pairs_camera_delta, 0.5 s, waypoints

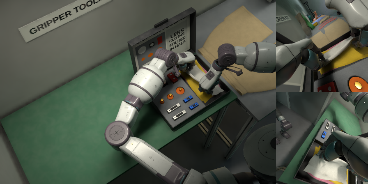R 378 -10 1626, 20 39 90, -83 55 -5, 0, tips 20 49 154, 30 64 155, 6 62 155. L 273 -128 1698, 16 42 89, -80 58 -13, 0, tips 21 -51 151, 31 -67 154, 6 -65 152. Base. Camera 1490, -4 -49 -87

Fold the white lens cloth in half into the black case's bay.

R: position x=+13 y=-18 z=-14 rotation rx=+2.3 ry=+3.0 rz=-1.8 thumb thumb_x=+4 thumb_y=+27 thumb_z=-10 index index_x=-1 index_y=-17 index_z=-8 middle middle_x=+1 middle_y=-9 middle_z=-5 | L: position x=+16 y=-23 z=-19 rotation rx=+1.4 ry=+1.4 rz=-0.9 thumb thumb_x=+2 thumb_y=-16 thumb_z=-6 index index_x=-2 index_y=+12 index_z=-5 middle middle_x=+0 middle_y=+2 middle_z=-1 | base forward=+0 left=+0 turn_left=+0.0
